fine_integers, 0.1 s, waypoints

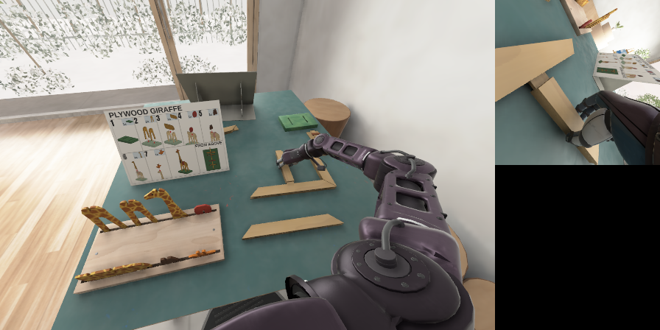R 507 -398 819, 35 -10 -93, 32 95 2, 30, tips 11 25 106, 20 67 107, 2 67 107, -8 34 55, -18 32 50. Base. Head -24 48. Camera 122 -36 1382, 61 -27 -75, -41 -91 0
50683,-39833,81872,4550,27324,-594,2967,1099,2467,10579,1977,6655,10718,202,6732,10740,-845,3353,5506,-1822,3245,4964,0,0,0,-4205,8395

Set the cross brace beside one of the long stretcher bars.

50524,-39794,81877,4585,27488,-546,1495,1194,3676,10277,1946,6119,10680,236,6044,10696,-864,3355,5547,-1801,3247,4960,21,-28,7,-4175,8395
